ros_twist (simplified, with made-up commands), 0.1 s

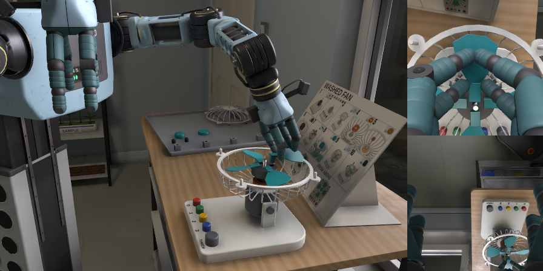R 343 -292 370, 0 0 -100, -57 82 0, 112, tips 19 -66 131, 19 66 131, -19 66 131, -19 -66 131. L 598 46 192, 32 22 -92, 56 -83 0, 0, tips 18 6 131, 19 -7 131, -19 -13 131, -19 14 131. Base. Camera 673 -687 483, -32 88 -34, 94 34 1

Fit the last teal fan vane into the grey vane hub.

right_twist: {linear: {x: 0.000, y: 0.000, z: 0.000}, angular: {x: 0.00, y: 0.00, z: 0.00}}
right_gripper: {position: 0.112}
right_thumb: {thumb_x: 0.000, thumb_y: 0.000, thumb_z: 0.000}
right_index: {index_x: 0.000, index_y: 0.000, index_z: 0.000}
right_middle: {middle_x: 0.000, middle_y: 0.000, middle_z: 0.000}
right_ring: {ring_x: 0.000, ring_y: 0.000, ring_z: 0.000}
left_twist: {linear: {x: 0.006, y: -0.004, z: -0.008}, angular: {x: -0.02, y: -0.02, z: -0.13}}
left_gripper: {position: 0.000}
left_thumb: {thumb_x: 0.000, thumb_y: 0.000, thumb_z: 0.000}
left_index: {index_x: 0.000, index_y: 0.000, index_z: 0.000}
left_middle: {middle_x: 0.000, middle_y: 0.000, middle_z: 0.000}
left_ring: {ring_x: 0.000, ring_y: 0.000, ring_z: 0.000}
cmd_vel: {linear: {x: 0.000, y: 0.000}, angular: {z: 0.00}}
